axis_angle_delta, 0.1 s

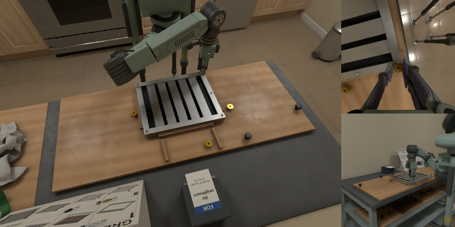R 440 120 950, 0 0 -100, -97 23 0, 23. Base. Camera 1026 -164 1556, -54 12 -84, 24 97 -1

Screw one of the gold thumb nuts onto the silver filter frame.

position: 0.0 0.0 -0.1; rotation: 0.00 0.00 -1.00 5.6; gripper: 1.5
base: 0.0 0.0 0.0
